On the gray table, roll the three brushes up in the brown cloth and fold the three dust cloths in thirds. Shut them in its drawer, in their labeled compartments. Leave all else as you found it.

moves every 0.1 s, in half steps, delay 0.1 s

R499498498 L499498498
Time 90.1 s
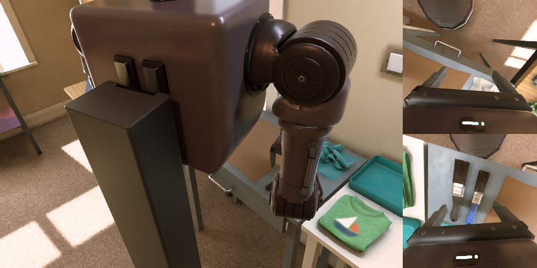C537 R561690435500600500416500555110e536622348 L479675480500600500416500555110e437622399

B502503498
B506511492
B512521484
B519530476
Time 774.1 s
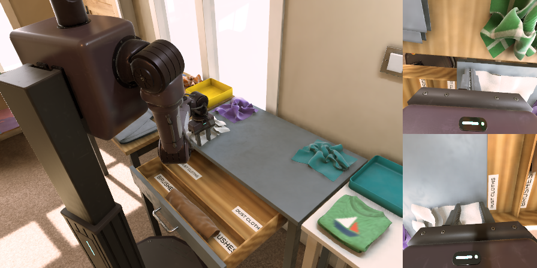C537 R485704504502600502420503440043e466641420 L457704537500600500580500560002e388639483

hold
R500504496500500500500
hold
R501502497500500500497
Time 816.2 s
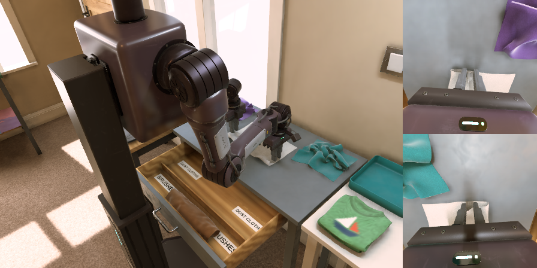C537 R557702466501600500420501439016e500641395 L521702519500600500580500560016e442638489

R532502524500500503500 L529500522
R530500523 L527498521
R527490518501500498500 L527490518
R523480513 L523482513503500500500
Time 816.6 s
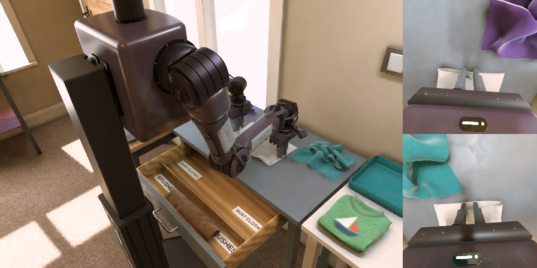C537 R564702471499600500420500440016e505639401 L527702524500600500580500560016e448635494

R523478513502500497500 L522476511502500497500
R523478513502500497500 L522476514502500497500
R523478513502500497500 L522478514502500497500
R525480514 L523480515502500497500
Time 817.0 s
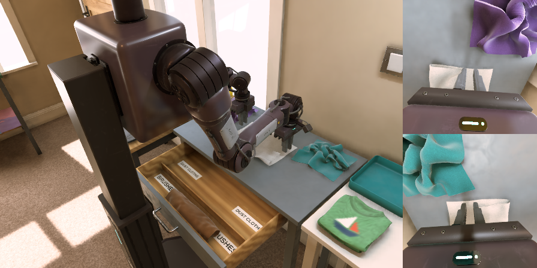C537 R570697474502600501420502440016e509637404 L532697528502600501580498560016e452633497

R525488514501500498500 L522488514
R523496513 L522494514
R523498513 L522498514
R525498514 L522498514
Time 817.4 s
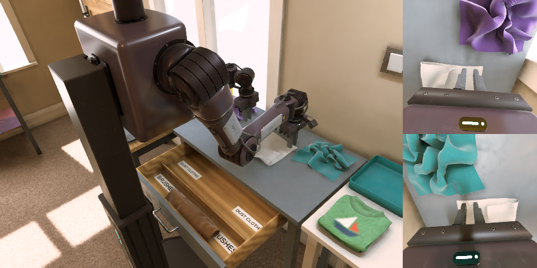C537 R575696477502600502420503440016e513635408 L538696531502600502580497560016e456630500

R525498514 L522496514
R523498513 L520496513
R514496505 L512496507
R503496500
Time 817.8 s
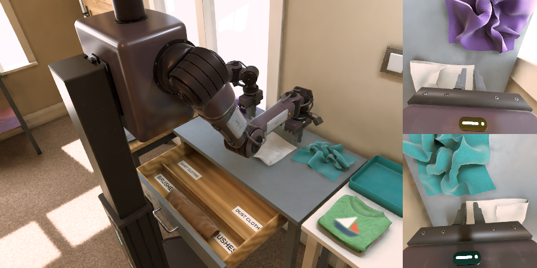C537 R581696481502600502420503440016e517632413 L543696534502600502580497560016e461625503

hold
hold
hold
hold
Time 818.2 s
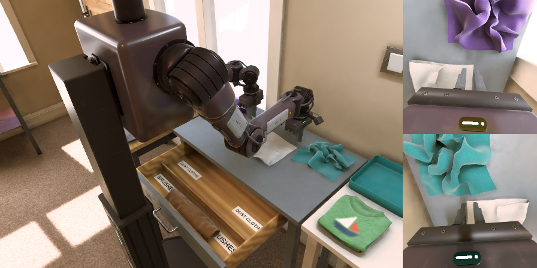C537 R581695480503600502420503440016e518631413 L543695534503600502580497560016e462625504

R498504499499500502520 L498504499499500502520
R497508498 L496510499498500503500
R496510499498500503500 L496510499498500503500
R496510499 L497508500
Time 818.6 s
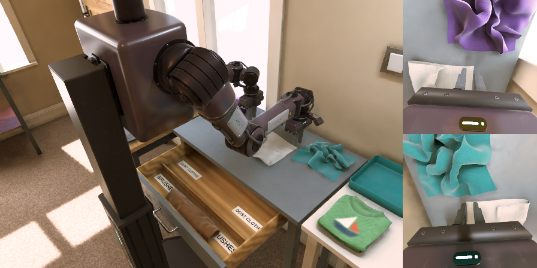C537 R581698480501600501420501440016e518631414 L543697535501600501580499561016e463623504

R497510500499500502500 L498510499499500502500
R498512499e504490518 L497512498
R498512499 L497512498
R497512498 L496512499
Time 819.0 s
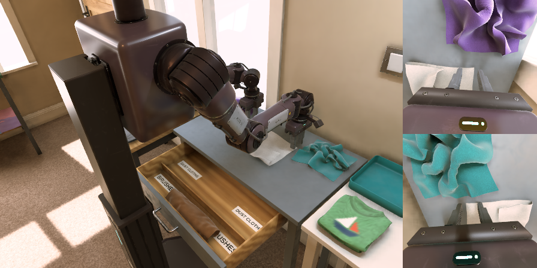C537 R581700481500600500420500439036e518630416 L543701535500600500580500561036e464622505

R498512496499502502500 L498510499500500500500
R500510497 L498510499
R498504499500500500500
R498500499
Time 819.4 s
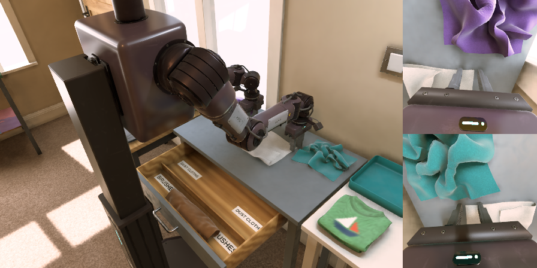C537 R581703481499600499420499440036e519629417 L543703535500600500580500560036e465622505

L495498496500500500500
L495498496
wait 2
R498498496
L498496496
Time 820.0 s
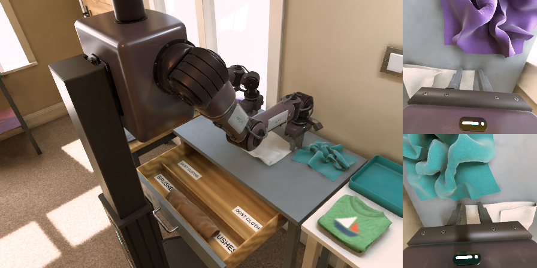C537 R581703481499600499420499440036e519629417 L543703535499600500580501560036e465622505

hold
hold
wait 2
R498502499 L497502498
R497504498 L497504498
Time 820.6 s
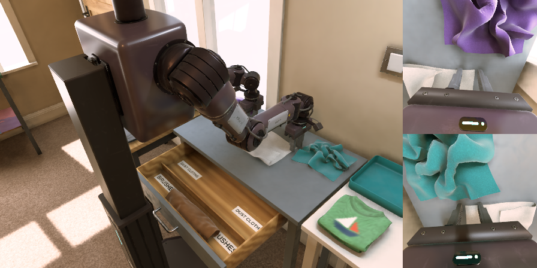C537 R581703480499600499420499440036e519629417 L543703535499600500580501560036e465622505

R497504498 L498504499
R500506497 L498502499
R500506497 L497504498
R497508498
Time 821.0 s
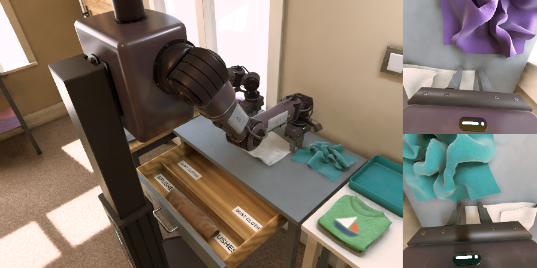C537 R581704480499600500420499440036e519629417 L543704535499600500580501561036e465621505

hold
hold
R497506498
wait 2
R498506496500500500497 L497504498500500500497
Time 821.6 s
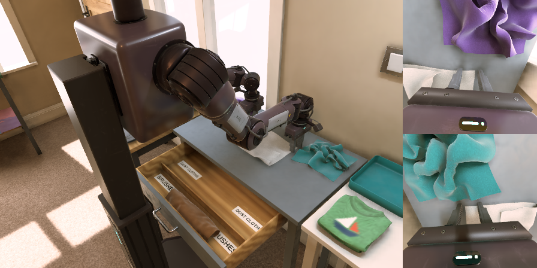C537 R581704480499600499420499440036e520628417 L543704535499600500580501561036e466621506

R498504496500500500496 L497504498500500500496
R497504498501500498508 L497502498500500500508
hold
hold
R500504497500500500497 L497502498501500498497
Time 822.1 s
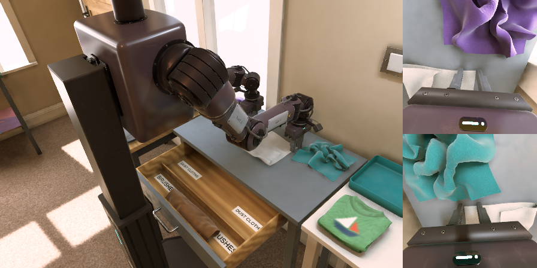C537 R581704481499600500420499440034e519629417 L543704535499600499579501561032e466621505

R498504496
hold
hold
R497504498498500499508 L497504498500500500497
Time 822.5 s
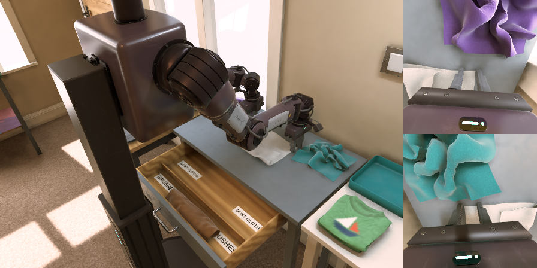C537 R581704480499600500420499440029e519629417 L543704535500600500579501561029e465621505

R497504498498500499497
L498504499500500500497
hold
R497506498500500500508 L497502498500500500497
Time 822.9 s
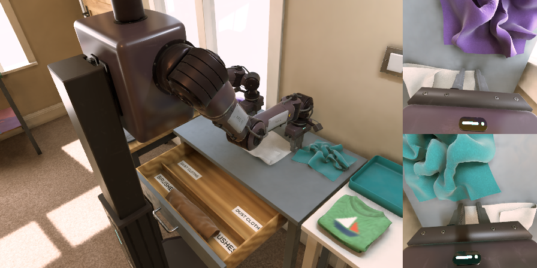C537 R581704481499600499420499440032e520629417 L543704535499600499579501561024e466621506

R497506498500500500508
R498504496501500498497 L497502498500502500497
L497504498
R498504496500500500497 L495504496500500500497
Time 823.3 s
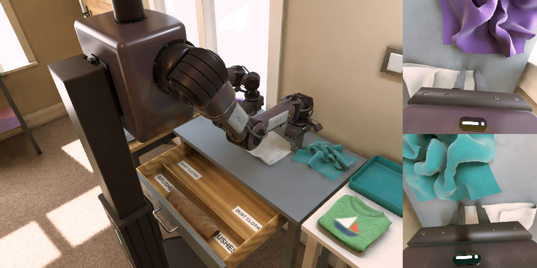C537 R581704481499600500420499440030e519629417 L543704535499600499580501560020e466621506

hold
R497504498500500500497 L495504496500500500497
hold
R497504498500500500497 L495504496500500500497
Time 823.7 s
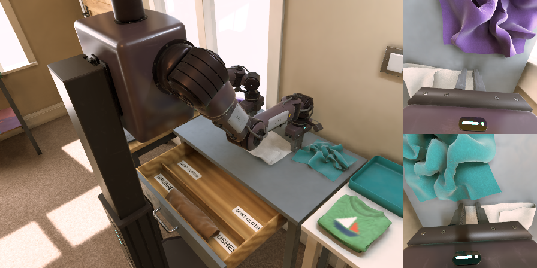C537 R581704481499600500420499440022e520629417 L543704535499600499580501560015e466621506

R497504498500500500497
hold
hold
L495506496
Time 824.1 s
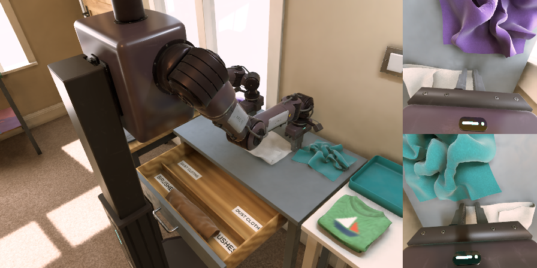C537 R581704481499600500420499440024e520629417 L543704535500600499580501561014e466621506

hold
R498504496500500500497 L495504496
hold
R497504498498498499497 L497504498502500501497
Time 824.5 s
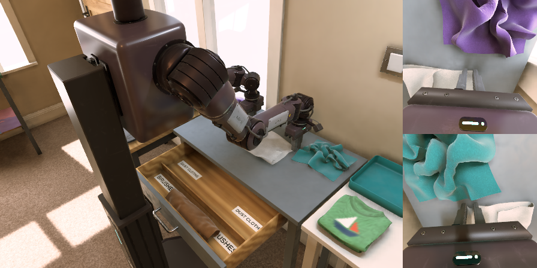C537 R581704481499600500420499440016e520629417 L543704535500600499580501561013e466621506

hold
R498504496500500500497 L497504498500500500508
hold
R498504496500500500497 L494504498500500500497
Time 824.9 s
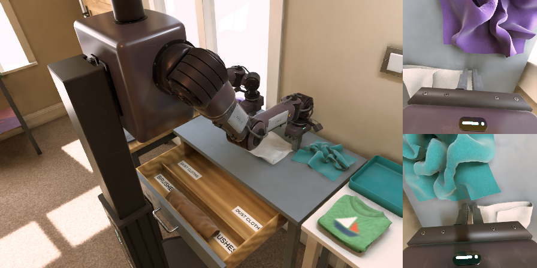C537 R581704481499600500420499440011e520629417 L543704535499600500580501561010e466621505

hold
R498504496500500500497 L497504498
L497504498500500500508
hold
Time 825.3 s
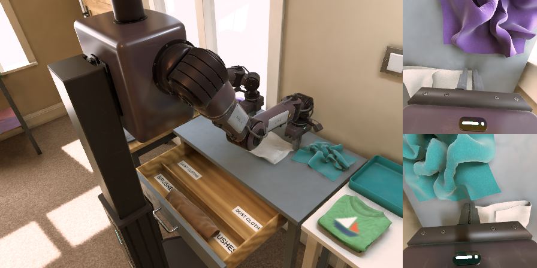C537 R581704481499600500420499440002e519629417 L543704535499600500579501561004e466621505

L496504499500500500497
hold
hold
L495504496500502500497
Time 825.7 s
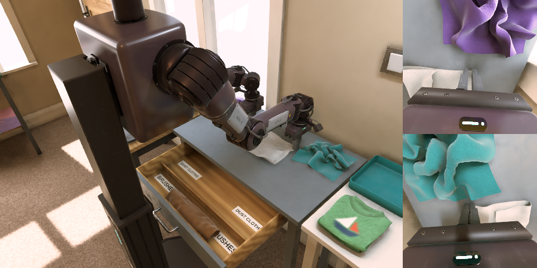C537 R581704481499600500420499440002e519629417 L543704535500600500579501561008e466621506

hold
R498506496
hold
R498504496
L496506499
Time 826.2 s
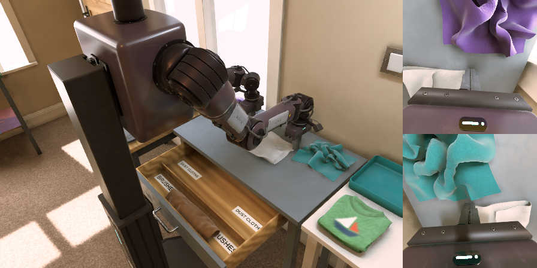C537 R581704481499600500420499440002e520629417 L543704535500600500580500560000e466621505

hold
hold
L494504498
R497506498
hold
